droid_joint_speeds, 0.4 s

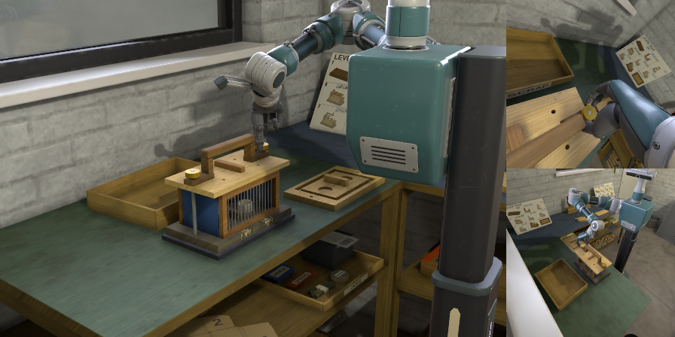R joints 107 41 -111 126 71 -104 142, 455 -156 1039, 0 0 -100, 50 -87 0, 38, tips 15 20 125, 24 73 125, 6 73 125, -10 40 65, -21 39 59. Torso joints 749. Base. Camera -316 1100 1486, 50 -80 -33, -85 -53 -1

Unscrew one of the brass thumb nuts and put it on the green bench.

[0.00, -0.01, 0.00, -0.01, 0.00, 0.00, 0.00, 0.61, 0.000, 0.000, 0.000, 0.000, 0.000, 0.000, 0.000, 0.000, 0.000, 0.000, 0.000, 0.000, 0.000, 0.000, 0.000, 0.000, 0.000, 0.000, 0.000]
